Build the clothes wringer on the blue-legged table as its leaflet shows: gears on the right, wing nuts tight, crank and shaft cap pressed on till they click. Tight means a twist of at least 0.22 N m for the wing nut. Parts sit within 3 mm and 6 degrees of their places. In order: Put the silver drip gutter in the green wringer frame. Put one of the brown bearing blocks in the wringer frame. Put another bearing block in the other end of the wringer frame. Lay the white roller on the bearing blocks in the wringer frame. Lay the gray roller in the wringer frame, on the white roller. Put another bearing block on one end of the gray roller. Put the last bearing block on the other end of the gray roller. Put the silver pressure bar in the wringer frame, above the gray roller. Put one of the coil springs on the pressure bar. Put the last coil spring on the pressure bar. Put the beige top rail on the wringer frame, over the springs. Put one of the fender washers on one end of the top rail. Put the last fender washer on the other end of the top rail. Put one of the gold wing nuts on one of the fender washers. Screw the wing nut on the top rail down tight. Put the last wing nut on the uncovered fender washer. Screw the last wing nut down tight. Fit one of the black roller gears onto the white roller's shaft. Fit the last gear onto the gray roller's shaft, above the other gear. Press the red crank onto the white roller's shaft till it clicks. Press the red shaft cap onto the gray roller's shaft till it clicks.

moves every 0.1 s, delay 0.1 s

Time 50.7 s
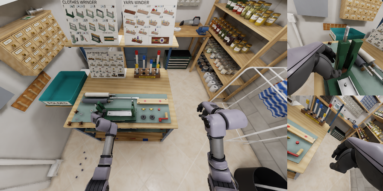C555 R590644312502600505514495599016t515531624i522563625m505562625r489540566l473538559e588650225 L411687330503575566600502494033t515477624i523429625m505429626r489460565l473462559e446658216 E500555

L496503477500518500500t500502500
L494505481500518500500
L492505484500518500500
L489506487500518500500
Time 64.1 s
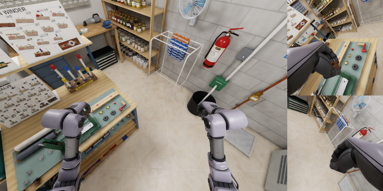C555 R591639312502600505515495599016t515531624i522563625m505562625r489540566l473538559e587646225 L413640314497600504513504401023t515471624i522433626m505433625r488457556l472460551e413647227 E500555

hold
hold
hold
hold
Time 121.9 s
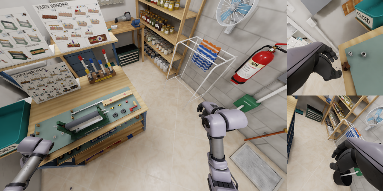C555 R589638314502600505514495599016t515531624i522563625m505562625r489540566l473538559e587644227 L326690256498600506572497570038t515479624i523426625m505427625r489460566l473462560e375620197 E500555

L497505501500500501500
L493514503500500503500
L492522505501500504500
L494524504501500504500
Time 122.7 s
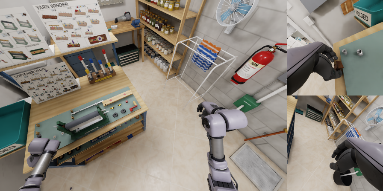C555 R589638314502600505514495599016t515531624i522563625m505562625r489540566l473538559e587644227 L322703258493600506572501570038t515479624i523426625m505427625r489460566l473462560e385631205 E500555

hold
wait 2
Lt500497500i500502500m500503500
Lt500495500i500504500m500504500
Lm500504500
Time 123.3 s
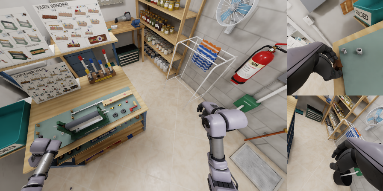C555 R589638314502600505514495599016t515531624i522563625m505562625r489540566l473538559e587644227 L322704258492600506572501570037t515479624i523427625m505427625r489460566l473462560e386632206 E500555

Lt500496500i500503500m500504500
Lt500497500i500503500m500504500
Lt499497500i500503500m500504500
Lt499497500i500503500m500504500
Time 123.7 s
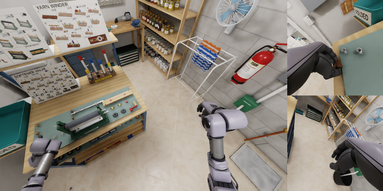C555 R589638314502600505514495599016t515531624i522563625m505562625r489540566l473538559e587644227 L322704258492600506572501570026t516473624i522431625m505433625r489460566l473462560e386632206 E500555

Lt500496500i500503500m500504500
Lt500496500i500504500m500504500
Lt500496500m500505500
Lt500501500i500499500m500502500
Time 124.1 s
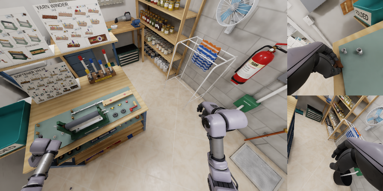C555 R589638314502600505514495599016t515531624i522563625m505562625r489540566l473538559e587644227 L322704258492600506572501570019t515470624i522434625m505438625r489460566l473462560e386632206 E500555

Lt501495498i500501499m500501499l500500499
Lt501489497i500504499m500503498r500500497l500500498
Lt501487496i500506499m500504498l500500497
L500496501499502500500t501490497i500505499m500503498r500500497
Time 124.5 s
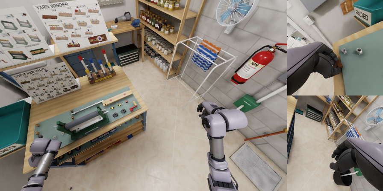C555 R589638314502600505514495599016t515531624i522563625m505562625r489540566l473538559e587644227 L322704258492600506572501570018t515469624i522434625m505439625r489460565l473462559e386632206 E500555

L500489502498506500500r500500497l500500498
L500486504496510501500l500500498
L500492505494514501500m500503499r500500497l500500498
L502498506493518500500
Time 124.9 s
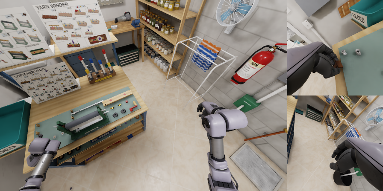C555 R589638314502600505514495599016t515531624i522563625m505562625r489540566l473538559e587644227 L322700259492600504577504564018t514469624i522435625m505439624r489460561l473462556e385631204 E500555

L502499506492519501500t502490498r500499497l500499498
L501499506492519501500
L501499507493519501500
L500499507493519501500t502490497m500504499r500499498l500499498
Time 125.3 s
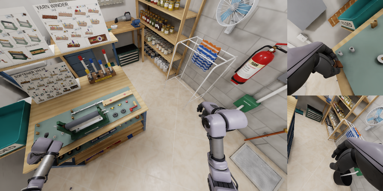C555 R589638314502600505514495599016t515531624i522563625m505562625r489540566l473538559e587644227 L322700261491599495591510541017t514469624i522435625m505438624r488459558l473462553e386632203 E500555

L501499507493518501500
L501499507493518501500
L501499506493518501500
L501499506492519501500
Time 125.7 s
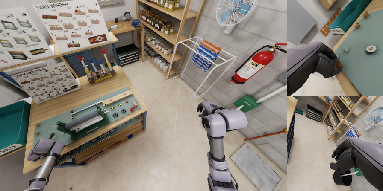C555 R589638314502600505514495599016t515531624i522563625m505562625r489540566l473538559e587644227 L322699264487598488598514514017t515469624i522435625m505439625r488458556l472461551e386632201 E500555

L502499506492519501500
L502499506493519501500
L501499506493518501500
L501499506493518501500
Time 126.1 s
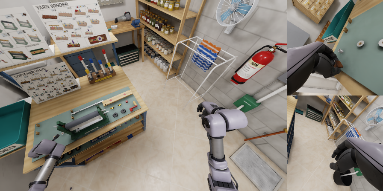C555 R589638314502600505514495599016t515531624i522563625m505562625r489540566l473538559e587644227 L323699266481596481598516485017t515469624i522435625m505439625r488458556l472461551e386632198 E500555

L501499507493519501500
L501499506493519501500
L501498506492519501500
L501499505493518501500
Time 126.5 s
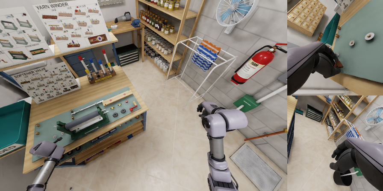C555 R589638314502600505514495599016t515531624i522563625m505562625r489540566l473538559e587644227 L323698269474594477589514458017t515469624i522435625m505439625r488458556l472461551e386631196 E500555

L502499506493518501500
L502499506493519501500
L502499506492519500500
L501499505492518500500m500503500r500499500l500499499
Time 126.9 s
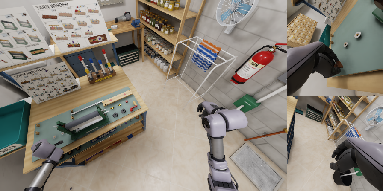C555 R589638314502600505514495599016t515531624i522563625m505562625r489540566l473538559e587644227 L323697271466590475574510434017t515469624i522435625m505439625r488458556l472461551e384630193 E500555

L501499505493518501500
L501505504494516501500
L501514503495513500500
L501516503497508500500
